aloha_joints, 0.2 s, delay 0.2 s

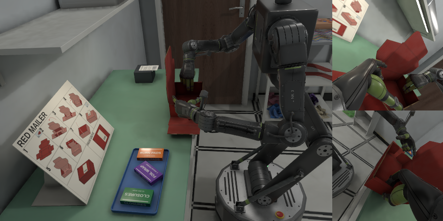R joints 30 39 -40 106 73 -75 -46, 400 -122 862, 4 -1 -100, 5 100 -1, 6, tips 15 34 124, 23 55 124, 6 56 124, -10 43 53, -22 42 50. L joints -8 26 -5 107 100 -44 6, 406 106 928, -3 -99 -17, -100 4 -4, 80, tips 20 20 120, 19 -105 124, 6 -44 74, -10 -41 66, -21 -39 59. Torso joints 463. Base. Camera 308 1133 1517, 16 -83 -53, -99 -13 -8
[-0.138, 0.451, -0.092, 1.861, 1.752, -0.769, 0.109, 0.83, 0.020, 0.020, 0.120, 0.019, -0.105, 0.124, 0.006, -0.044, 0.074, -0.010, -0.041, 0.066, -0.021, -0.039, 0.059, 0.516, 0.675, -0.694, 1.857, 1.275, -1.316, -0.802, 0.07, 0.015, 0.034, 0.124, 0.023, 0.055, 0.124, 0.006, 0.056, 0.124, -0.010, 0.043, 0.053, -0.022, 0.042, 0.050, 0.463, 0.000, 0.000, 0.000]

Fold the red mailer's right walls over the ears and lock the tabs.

[-0.116, 0.651, 0.024, 1.861, 1.809, -0.963, -0.051, 0.76, 0.016, 0.013, 0.123, 0.016, -0.106, 0.124, 0.006, -0.043, 0.075, -0.010, -0.041, 0.065, -0.021, -0.039, 0.059, 0.498, 0.670, -0.706, 1.821, 1.277, -1.310, -0.819, 0.00, 0.016, 0.045, 0.121, 0.022, 0.054, 0.123, 0.006, 0.056, 0.123, -0.010, 0.043, 0.055, -0.022, 0.042, 0.050, 0.462, 0.000, 0.000, 0.000]
